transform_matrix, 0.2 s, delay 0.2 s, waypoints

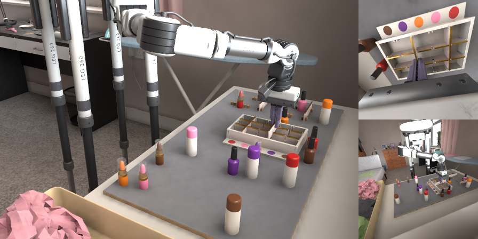R 698 202 79, -2 6 -100, -95 -31 0, 2. Base. Camera 1224 -638 540, -69 59 -43, 65 76 0
matrix: 0.313 -0.950 -0.016 0.698 -0.948 -0.313 0.056 0.202 -0.058 -0.003 -0.998 0.079; gripper: 0.002
base: 0.000 0.000 0.000

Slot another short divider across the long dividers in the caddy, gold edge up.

matrix: 0.313 -0.950 -0.006 0.697 -0.949 -0.314 0.013 0.204 -0.015 0.002 -1.000 0.073; gripper: 0.000
base: 0.000 0.001 0.000
